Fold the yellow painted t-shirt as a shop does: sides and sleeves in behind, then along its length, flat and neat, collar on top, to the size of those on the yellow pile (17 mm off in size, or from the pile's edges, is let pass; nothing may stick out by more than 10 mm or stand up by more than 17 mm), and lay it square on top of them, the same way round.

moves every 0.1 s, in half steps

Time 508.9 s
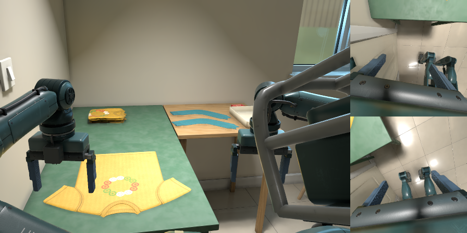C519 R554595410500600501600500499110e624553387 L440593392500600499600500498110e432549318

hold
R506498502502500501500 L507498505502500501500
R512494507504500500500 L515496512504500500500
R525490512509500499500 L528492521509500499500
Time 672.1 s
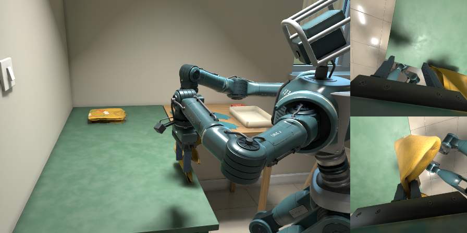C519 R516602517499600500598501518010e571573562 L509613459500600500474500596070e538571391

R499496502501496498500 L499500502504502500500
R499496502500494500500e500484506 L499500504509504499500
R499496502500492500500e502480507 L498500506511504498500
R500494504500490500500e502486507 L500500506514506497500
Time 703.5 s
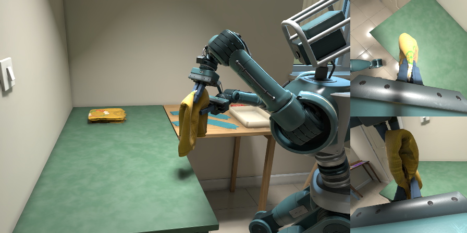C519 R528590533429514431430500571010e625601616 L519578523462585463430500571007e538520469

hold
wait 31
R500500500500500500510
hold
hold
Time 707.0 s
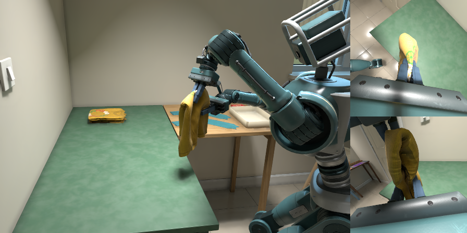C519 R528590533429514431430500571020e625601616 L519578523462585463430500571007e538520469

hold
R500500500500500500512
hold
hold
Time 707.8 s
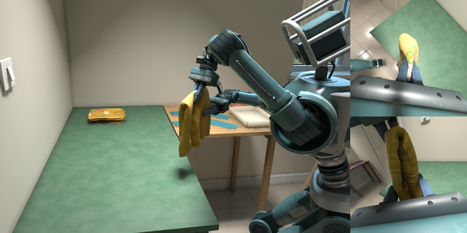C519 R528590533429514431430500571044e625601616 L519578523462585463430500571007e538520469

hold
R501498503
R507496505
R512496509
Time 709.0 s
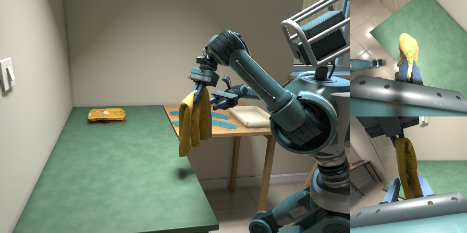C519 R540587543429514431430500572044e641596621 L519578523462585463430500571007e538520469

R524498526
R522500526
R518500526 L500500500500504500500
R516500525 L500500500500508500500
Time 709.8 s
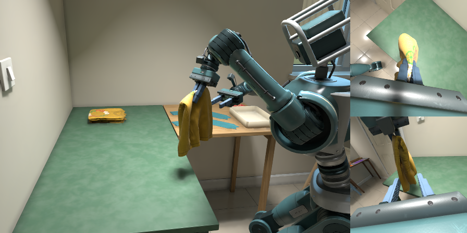C519 R547589554429519433432501573044e654592622 L519578523458584466437500578007e538520467

R507524522511508487500 L498500499500520500500
R505526519512508485500 L498498499499522502500
R502524516511506487500 L498500499499524502500
R501520513511506489500 L496500499499526502500
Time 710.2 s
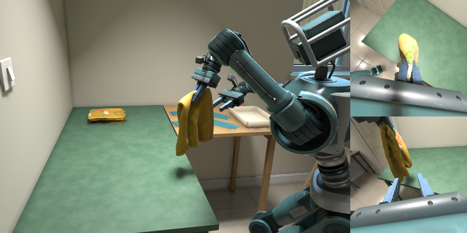C519 R548594558427532439436500577044e656588623 L519578523452584473450500587007e537520464

R500516511507506492500 L496500499499528502500
R500510506504504495500 L496500499499530504500
L496500500499530504500e499496476
R500500500501500498500 L496500499499528502500
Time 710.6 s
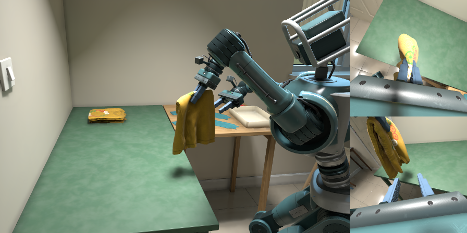C519 R548596560427537442438500579044e656587623 L518578522446582483470500595007e536519458

R500500500 L496500499499528502500
L496500499499530502500
L496500499499530502500
L496500499499530502500
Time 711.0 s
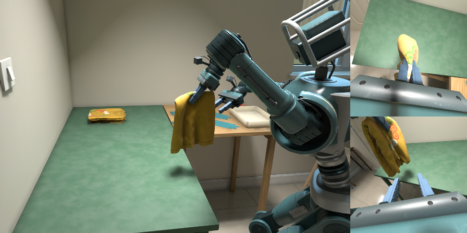C519 R548596560427537442438500578044e656587623 L517578522442582495492500600007e534520452

L496500499501530503500
L496500499501528503500
L498500499499528502500e495504468
L496500500499530502500
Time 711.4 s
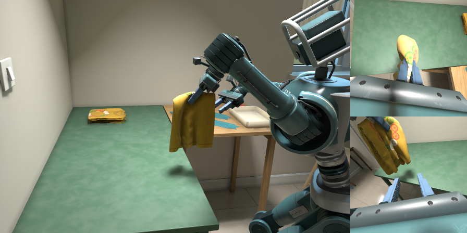C519 R548596560427537442438500578044e656587623 L516578522441581508513500599007e533522445

L496500499501530503500
L496500499501530503500
L496500499501530503500
L496500499501528503500
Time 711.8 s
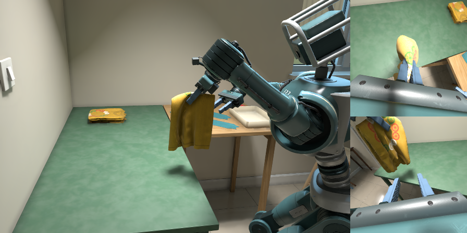C519 R548596560427537442438500578044e656587623 L515578522443579521535500594007e531525437

L496498499501528503500
L498498499501530503500
L496500499501530503500e499516463
L496500499502528501500
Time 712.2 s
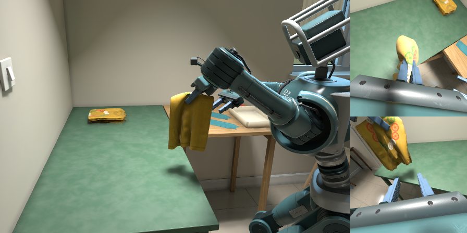C519 R548596560427537442438500578044e656587623 L515578521448578534555500584007e530529429

L496500499502528501500
L496500499501526503500
L496500499501524503500
L498500499502522501500
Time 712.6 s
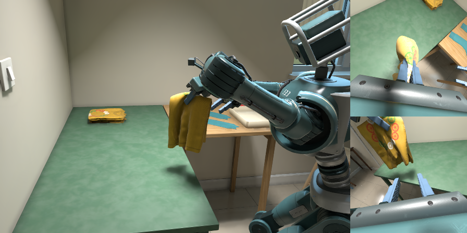C519 R548596560427537442438500578044e656587623 L514578521454577544570500572007e529534422

L498500499500520500500
L498500499500516500500
L499498502502514501500
L498498499502512501500
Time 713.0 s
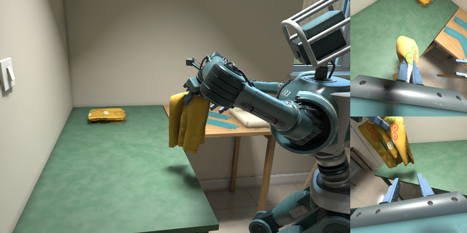C519 R548596560427537442438500578044e656587623 L513578521460577550578500562007e529537418

L498500499500510500500
L500500500500508500500
L500500500
hold
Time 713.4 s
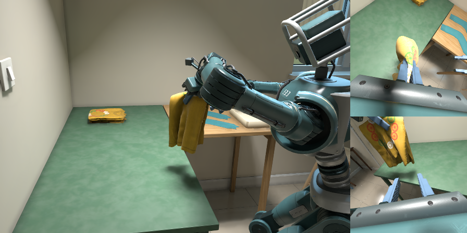C519 R548596560427537442438500578044e656587623 L513578521463577553582500558007e529539417

hold
hold
hold
hold
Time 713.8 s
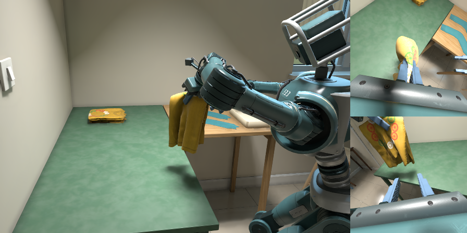C519 R548596560427537442438500578044e656587623 L513578521463577553582500558007e529539417

hold
hold
hold
hold
hold
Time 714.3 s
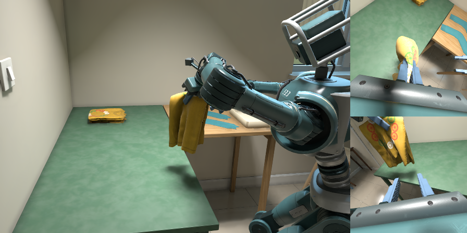C519 R548596560427537442438500578044e656587623 L513578521463577553582500558007e529539417

hold
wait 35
R499496502501498498503 L502502501500502500500
R499494504503494499505 L504502501500504500500
R496490505503492497500 L504502500500506500500
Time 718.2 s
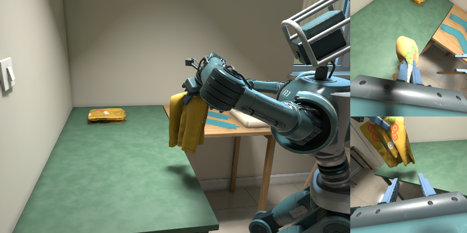C519 R548596560429538441436500577049e655587623 L513579521464577553582500557007e529539417

R495488507504490495503 L506504500500508500500
R493484506504486495500 L508504501500508500500
R493482506505482493505 L510504502500510500500
R492478505505480493500 L510506502500512500500
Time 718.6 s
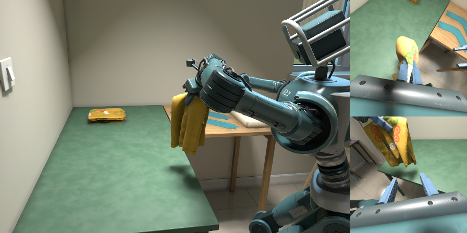C519 R547592562437543436429500570057e650587623 L515579521467577555586500552007e529540416

R490476505507480494504 L510508502500514500500
R490478505507478494500 L512508502500516500500e502504494
R488478504507478494503 L514508503500516500500
R489478502504480495500 L516508504500516500500
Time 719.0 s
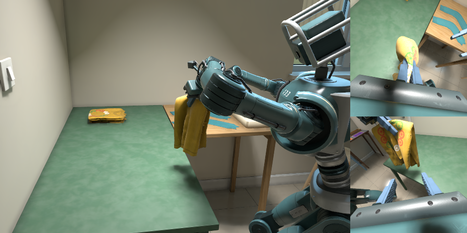C519 R545588563450549429419501558064e640587623 L518581522473577558591500542007e529541415

R487478499506480496503 L516510502500518500500
R487482499506480496500 L515510501500518500500
R488484498506480496503 L515508501502518501500
R488484498508480497500 L516508504500518500500
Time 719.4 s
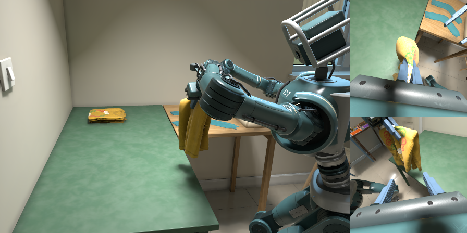C519 R542583562463554424411501545070e629586622 L521583522481576561595500530007e528544413

R486484497509480499500 L516510504500518500500
R484486496509482499500 L516510504500518500500
R485488494510482497504e459478489 L516510502500518500500
R486488492510482497500 L515508501500518500500
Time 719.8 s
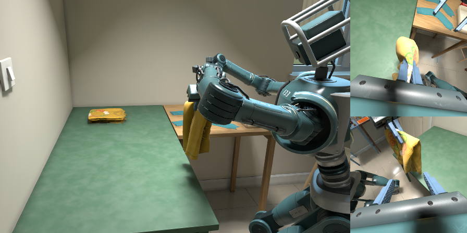C519 R539580562475559424405500532074e619582619 L524585523489577563599500517007e527546413

R485488488509482499500 L515510501500518500500
R482490485507482498500 L514510503500518500500
R483488483507482498503 L516508504500518500500
R484488479507482498500 L516508504500516500500
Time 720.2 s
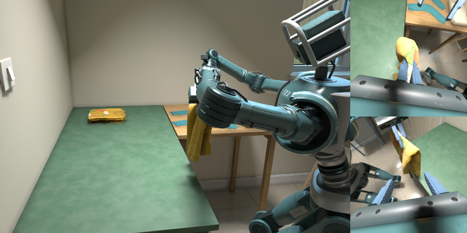C519 R536578559486564425402499518077e609578615 L528588524498577564600500504007e526549413

R483490476506482500500 L515508501500516500500
R481492476506482500500 L513508501500516500500
R480492473507482498500 L510508502500514500500e499500502
R482492474505484498500 L512506502500512500500
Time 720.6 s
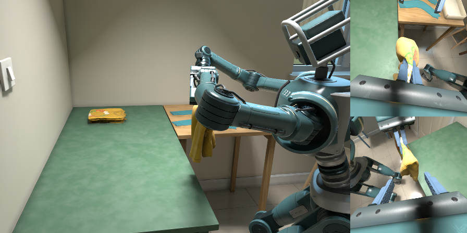C519 R532576553497568427400499504077e599574608 L530589524505577564600500492007e526550414

R485494477504486500503 L510506502500512500500
R486496480504488501500 L508506501500510500500
R490498481504490501500 L506504502500508500500
R492498486503494499500 L506502500500506500500
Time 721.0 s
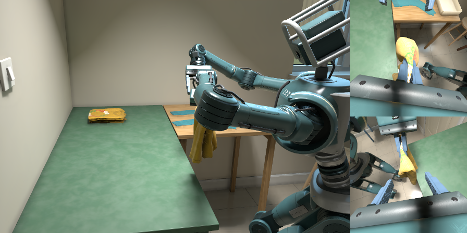C519 R529575549504570429400500495080e593571603 L532591524509577564599500485007e525551414

R495498492503496499500 L506502500500504500500
R496498494500496500500
L500500500500502500500
hold
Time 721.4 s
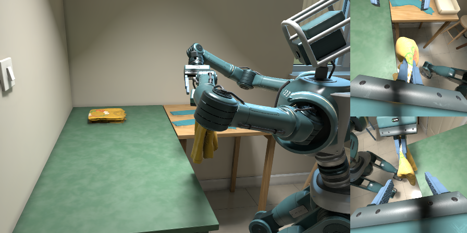C519 R528574547506571429400500492080e591570601 L533591524510577563599500483007e525551414

hold
hold
hold
hold
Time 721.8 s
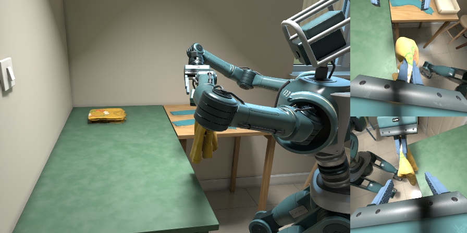C519 R528574547506571429400500492080e591570601 L533591524511577563599500483007e525551414

hold
hold
hold
hold
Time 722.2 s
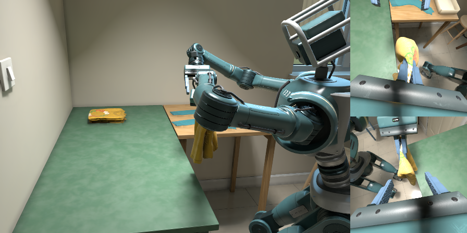C519 R528574547506571429400500492080e591570601 L533591524511577563599500483007e525551414

hold
hold
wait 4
R502504501498502499500
R504508501496504500500
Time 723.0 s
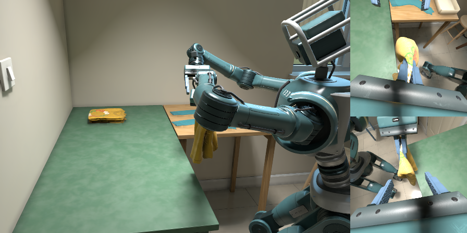C519 R528575547505570429400500492080e591570601 L533591524511577563599500483007e525551414

R506512500493506502500
R506514500489508500503
R507518498487510499500
R508520497485510501500e526530521
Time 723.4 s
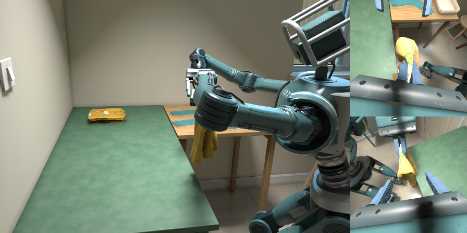C519 R530578547501565424400500498083e595576605 L533591524511577563599500483007e525551414

R508522495485510501500e530528522
R508524495485508501500e526534516
R507524492487508499500
R505520491487506499500
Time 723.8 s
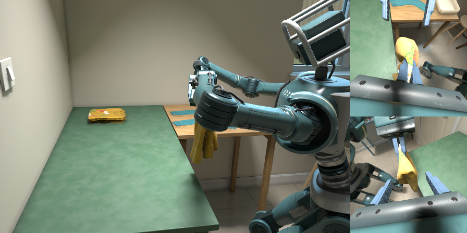C519 R531583546496556417400500505083e601583608 L533591524511577563599500483007e525551414

R506520490489504500500
R504522489491504501503
R503522486494502500500
R501520485496500500500
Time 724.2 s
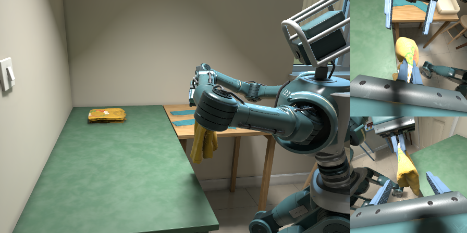C519 R532587544493550414400500508086e603589609 L533591524511577563599500483007e525551414

R501518481496500500500
R499518474496500500500
R498518471
R497518469498500499500
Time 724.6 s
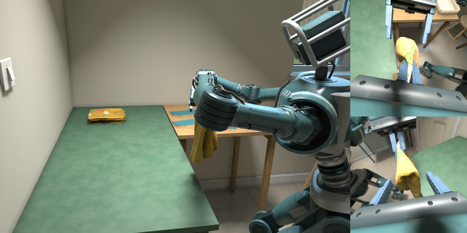C519 R532591539493548412400500508086e603592608 L533591524511577563599500483007e525551414

R497514473
R499510476
R498508482
R497506486
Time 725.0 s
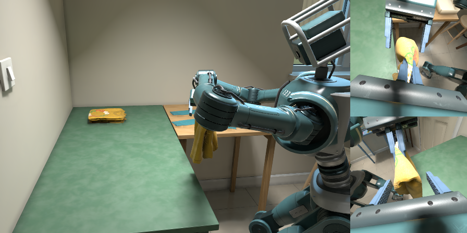C519 R532594533493547412400500508086e602594606 L533591524511577563599500483007e525551414

hold
hold
R500500500499500502493
hold
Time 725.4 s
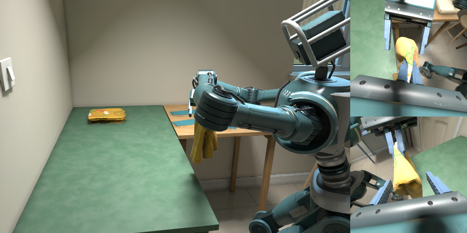C519 R531594532493547412400500508086e602594606 L533591524511577563599500483007e525551414

hold
R502500501500500500493
hold
hold
